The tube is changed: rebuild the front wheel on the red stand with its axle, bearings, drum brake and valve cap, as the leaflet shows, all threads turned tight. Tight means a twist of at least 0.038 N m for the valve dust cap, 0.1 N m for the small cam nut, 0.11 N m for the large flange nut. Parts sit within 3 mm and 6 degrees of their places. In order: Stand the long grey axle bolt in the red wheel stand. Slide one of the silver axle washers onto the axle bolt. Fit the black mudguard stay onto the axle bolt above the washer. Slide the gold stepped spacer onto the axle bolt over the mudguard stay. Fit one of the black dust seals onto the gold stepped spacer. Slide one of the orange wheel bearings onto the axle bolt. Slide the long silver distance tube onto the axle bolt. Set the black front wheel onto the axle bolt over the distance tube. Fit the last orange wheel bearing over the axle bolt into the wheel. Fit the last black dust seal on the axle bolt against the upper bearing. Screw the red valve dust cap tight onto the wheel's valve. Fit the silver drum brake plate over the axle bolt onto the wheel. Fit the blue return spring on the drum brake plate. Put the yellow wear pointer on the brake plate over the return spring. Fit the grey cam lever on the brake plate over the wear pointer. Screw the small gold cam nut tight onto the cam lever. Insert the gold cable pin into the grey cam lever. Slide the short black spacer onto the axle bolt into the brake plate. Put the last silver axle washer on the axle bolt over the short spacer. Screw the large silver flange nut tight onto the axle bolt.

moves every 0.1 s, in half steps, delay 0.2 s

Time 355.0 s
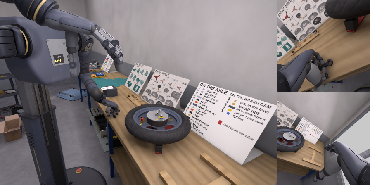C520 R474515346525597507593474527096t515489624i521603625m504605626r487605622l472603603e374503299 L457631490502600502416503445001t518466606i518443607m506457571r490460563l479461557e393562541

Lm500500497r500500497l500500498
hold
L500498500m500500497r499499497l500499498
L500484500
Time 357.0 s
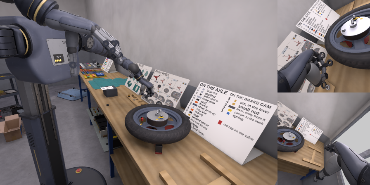C520 R474515346525597507593474527096t515489624i521603625m504605626r487605622l472603603e374502299 L524593497502600500406502535002t517466606i518443608m506455562r490458556l478458551e447527561

L560486404500548500500
L542498382500546498500
L526506374500540498500
L514512372500534500500
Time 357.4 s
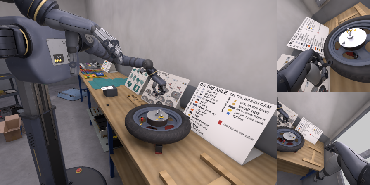C520 R474515346525597507593474527096t515489624i521603625m504605626r487605622l472603603e374502299 L541588477501600498427502569002t517466606i518443608m506455562r490458556l478458551e462542546

L510514376500532500500
L510512384500530498500
L510510394498528498500
L508508416498522500500
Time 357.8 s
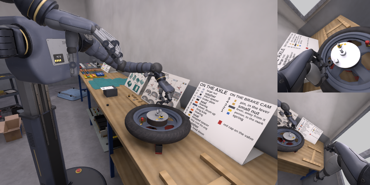C520 R474515346525597507593474527096t515489624i521603625m504605626r487605622l472603603e374502299 L544591450501600498447502585002t517466606i518443608m506455562r490458556l478458551e474550525

L504506442500514500500
L502502470500508498500
hold
hold
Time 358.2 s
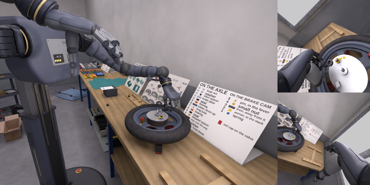C520 R474515346525597507593474527096t515489624i521603625m504605626r487605622l472603603e374502299 L545593436500600498458502591002t517466606i518443608m506455562r490458556l478458551e479551514

hold
L488504494502498502500
L478508488
L480506488502498502500
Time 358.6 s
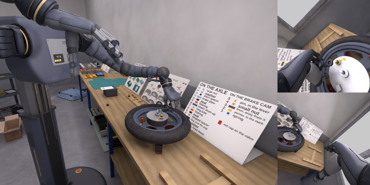C520 R474515346525597507593474527096t515489624i521603625m504605626r487605622l472603603e374502299 L544593436500600498458502591002t517466606i518443608m506455562r490458556l478458551e479551514

L488504494502498502500
L492506498
L496508498
L498508500
